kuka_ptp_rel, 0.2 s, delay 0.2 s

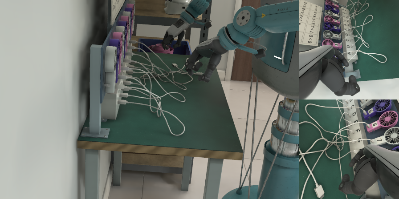R joints 58 103 -94 126 18 -22 43, 345 -459 90, 12 -28 -95, 91 41 -1, 15, tips 17 26 107, 17 68 108, 7 44 74. L joints 112 60 -120 122 61 -29 -9, 498 191 201, 48 12 -87, -22 97 1, 18, tips 17 -24 106, 17 -70 108, 7 -44 75. Torso joints 292. Base. Camera 940 1234 605, -27 -88 -39, -96 27 6

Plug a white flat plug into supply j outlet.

R: PTP_REL {A1 0.48, A2 -3.09, A3 -5.61, A4 0.70, A5 -8.48, A6 -11.47, A7 9.10}
R: GRIP(14.7)
L: GRIP(17.5)
